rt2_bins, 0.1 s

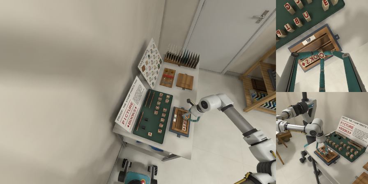R 586 -290 69, 8 9 -99, 37 -93 -5, 23, tips 0 -20 200, 12 7 199, -17 11 200. Camera 186 5 936, 53 12 -84, 20 -98 -1

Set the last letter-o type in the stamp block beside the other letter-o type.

0 127 128 127 129 128 127 243 128 128 128 128 128 128 128 128 128
